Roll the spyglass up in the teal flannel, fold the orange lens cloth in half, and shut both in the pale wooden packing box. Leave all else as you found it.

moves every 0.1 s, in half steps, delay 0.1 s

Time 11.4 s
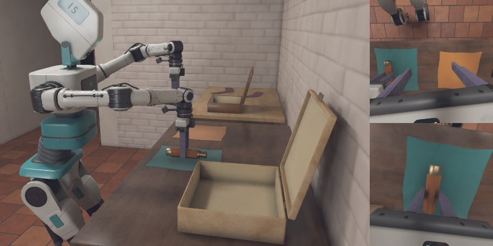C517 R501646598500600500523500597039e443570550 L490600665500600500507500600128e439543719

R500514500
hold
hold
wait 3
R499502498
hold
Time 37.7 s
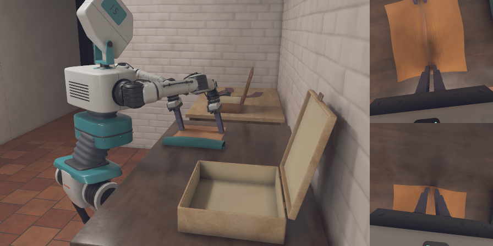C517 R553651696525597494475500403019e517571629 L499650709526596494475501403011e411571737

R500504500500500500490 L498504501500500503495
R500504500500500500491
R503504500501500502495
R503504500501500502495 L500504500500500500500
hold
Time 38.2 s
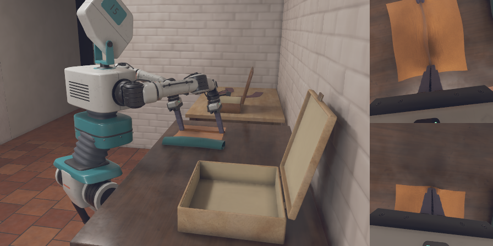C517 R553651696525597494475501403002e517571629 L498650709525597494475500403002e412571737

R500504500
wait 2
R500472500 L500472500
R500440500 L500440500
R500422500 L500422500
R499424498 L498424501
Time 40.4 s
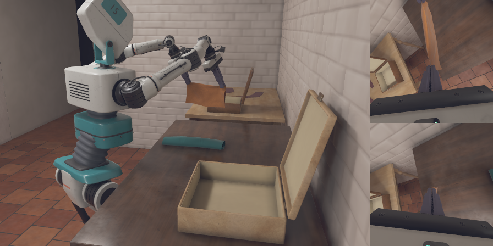C517 R555589713541590515447537424002e508545632 L508589745542590514447537424002e408547733

hold
hold
hold
hold
hold
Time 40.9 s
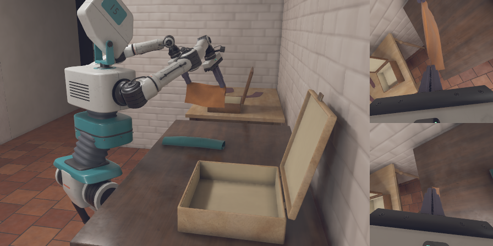C517 R555589713542590515447537424002e508545632 L509589745542589515447538424002e407547733

L501500502
hold
hold
hold
B498500497
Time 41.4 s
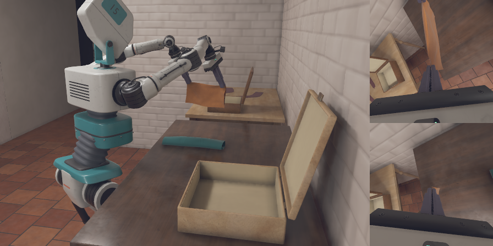C517 R555589713542590515447537424002e508545632 L509589745542590515447538424002e408547733

B492500489
B484500478
R499498496 L500498494 B475501466
B467501456
R499498496 B460502447
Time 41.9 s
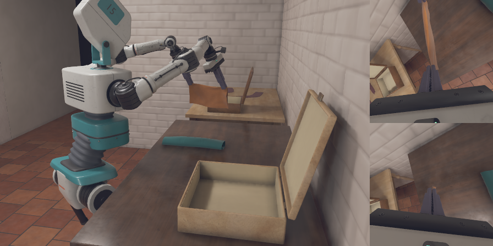C517 R556589699542590512442537427002e503545620 L512589734543590512442537427002e410547728

R499498496500502500500 L500498497 B454503439
B450503432
R499498498 B447503428
B445504425
B444504424
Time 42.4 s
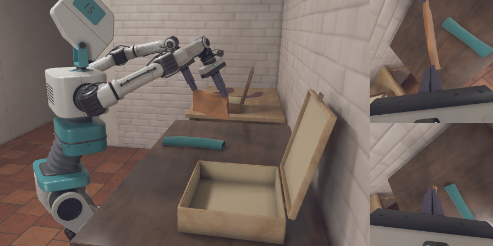C517 R549589642544590501426537444002e479545579 L515589687544590501426537443002e415547705

B444504425
B447504428
L500500500 B450504432
B455503439
B461502447
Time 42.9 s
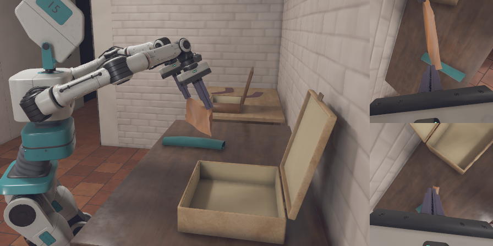C517 R524589581543590489413537467002e440545540 L504589634543590489414537466002e413547680

R501500502 L501500502 B468501456
R503502503 L503502503 B475501465
L501502504 B483500476
R501502504 B492500488
R504502505 L503502503 B501500495
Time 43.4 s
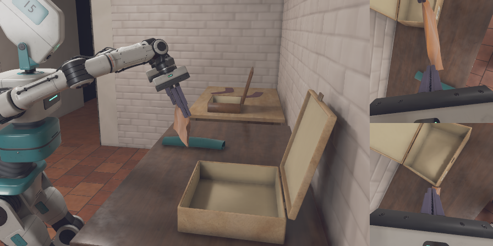C517 R503589551541590483409538481002e413545524 L491589606541589482409538480002e409547666

L504502505 B512500492
B524499483
B535499473
R503504495 L503504495 B544499465
R500502497 B551498459
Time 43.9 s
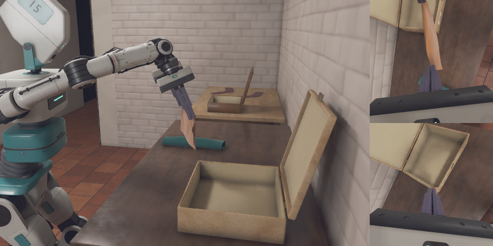C517 R510589542540590480408537486002e419545520 L501589598540589480409538485002e422547662

B558497454
R500500497 L500500497 B562497451
B564497449
B564497449
B561497451
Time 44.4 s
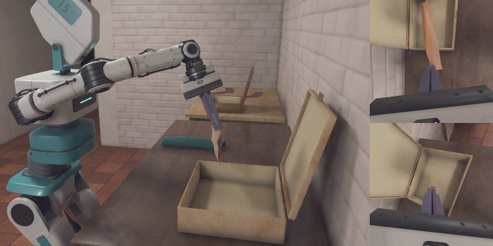C517 R530589508535590473407537502002e436545503 L532589565535590473407537502002e465547642

B557498455
B551498460
B543498466
B533499473
R498498501 L498498501 B522500482
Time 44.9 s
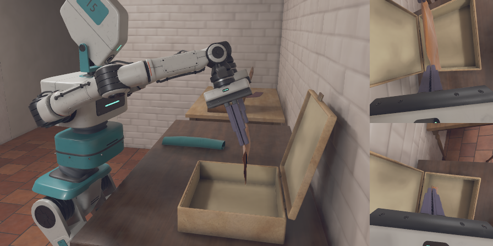C517 R544589474530590468409537518002e450545485 L555589529530590468409537517002e502547617

R500498506 L500498506 B511500491
hold
hold
hold
hold
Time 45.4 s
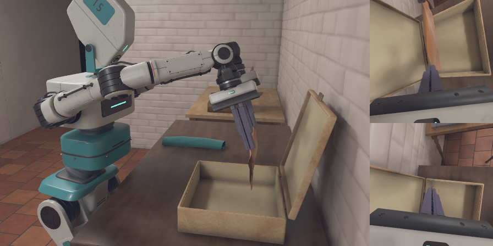C517 R546589468529590467410537521002e453545481 L558589522530590467410537521002e509547611

hold
hold
hold
R507530502 L507530502
R515562503 L513562503
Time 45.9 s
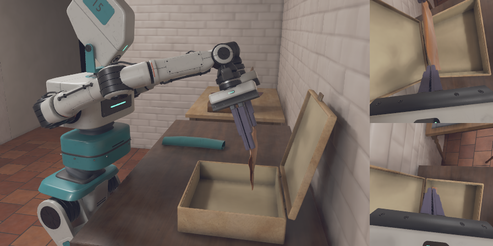C517 R546589468529590467410537521002e453545481 L558589522530589467410538520002e509547611

R520576502500498500500 L515576503
R517570501 L514572504500498500500
R513568503 L512568505
R511568504 L511568504
R501564504 L498564504
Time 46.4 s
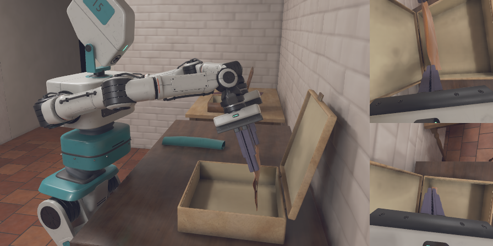C517 R550607468530590467409537520002e456553479 L562608523530589467409538519002e512555614

R488558505 L485556507
R474550506 L474550509
R465548508500498500500 L467548507
R462546508 L462544508
R460544508 L460544508
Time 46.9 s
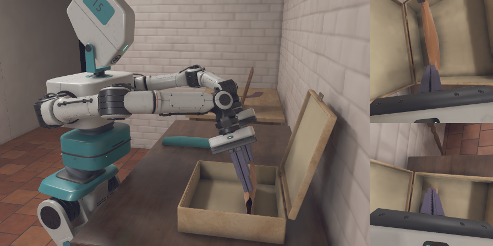C517 R546623470530589467409538519002e453558473 L558623525530589467409538519002e514561619

R458542509 L458542509
R457540510 L457540510
R455538509 L457538510
R455538509 L455538509501500502500
R455538509 L457538510e501502507
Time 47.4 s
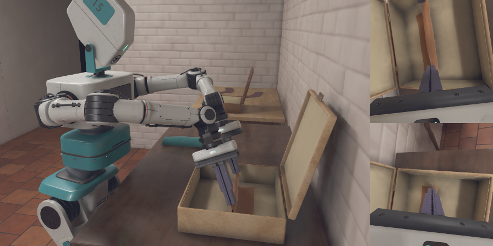C517 R534635472531589467409538519002e446560464 L546635527530589467410538519002e515564624

R457534510 L458534512
R459528511e483498486 L461526509
R462524508 L462524508
R467520507 L467520507
R473516505501500502520 L471516506500500500520
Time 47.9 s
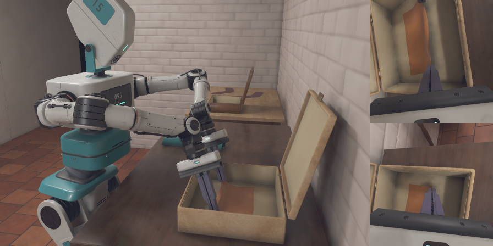C517 R522643475531589467409538519002e440561459 L534644530530590467409537520002e516566625

R481510503 L480510504
R488504502 L488504502
R494502502 L496502501
hold
hold
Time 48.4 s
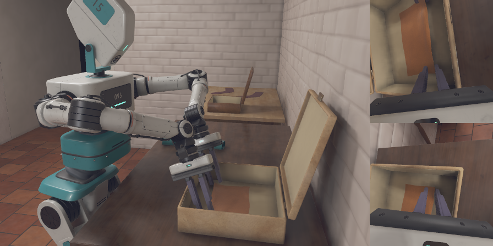C517 R518646476530590468409537519022e438562457 L530646531530590467409538519022e516567626

hold
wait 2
R494472502 L493470501
R487442503 L487438503
R484430503 L484426506
R484434503 L483428504
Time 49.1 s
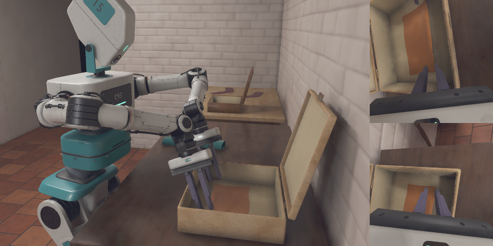C517 R516640476530590468409537519022e436559456 L528639531530590467409537519022e515563627

R486436502e480466498 L481432505e491458508
R480436504501500502500e480466498 L471436509501498502510
R459448513508502506500e472474492 L449442517501488510500
R434464521516502513500 L430450525501476520521
R415482527521502519500 L420456536502472524500
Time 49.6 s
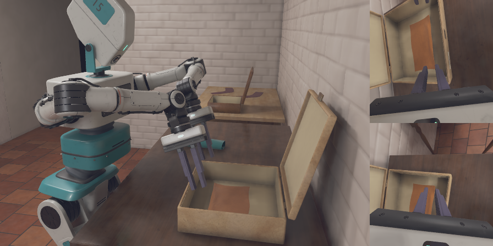C517 R510622478528591470409535521022e430551454 L520621534528590468408535516033e513553629

R404494531524504522500 L420462544502472524509
R398502534524504522500 L434472558504470523500
R396502535524504522500 L450480571505470522509
R396502535524502522500e449508480 L467486585508470522500
R405502533522502520500e452508483 L481494599510468521508
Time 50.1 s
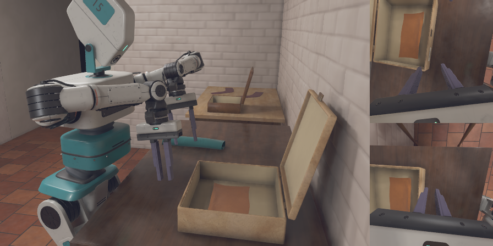C517 R483620486510599489405513528022e416552448 L501611548516596476402514490061e510547636

R441502520514502514500 L491500607511468519500
R480502507 L496502610511470519509e477510587
L497502612511470519500
L497502612511468519509
L496502610513468518500
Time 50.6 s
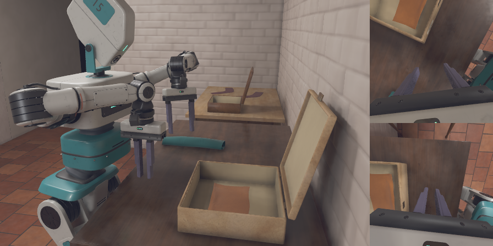C517 R470620491501600500405501530022e409554445 L498610577504599487407499462078e505549660

L496502610513470518508
L496502613511470519500
L496502613511468519509
L498502609513468518500
L502504605513468518508
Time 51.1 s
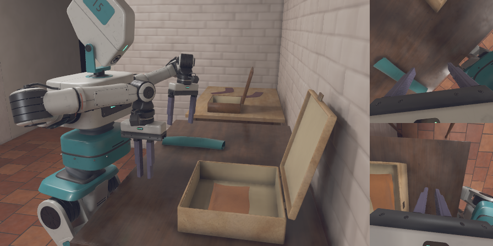C517 R470620491500600500405500530022e409554445 L496610607489599495424488436104e492560683

L511512598513468518500
L519524588513470518500
L533536577516470516500
L545546569520470515500
L557556559523472512500
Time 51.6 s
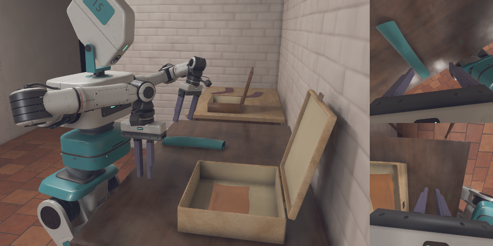C517 R470620491500600500405500530022e409554445 L500615632473596500448485416112e480570694

L565564550523472512500e524494482
L570568543522472510500
L569562541521474509500
L542542528512484505500
L516516510506494500500
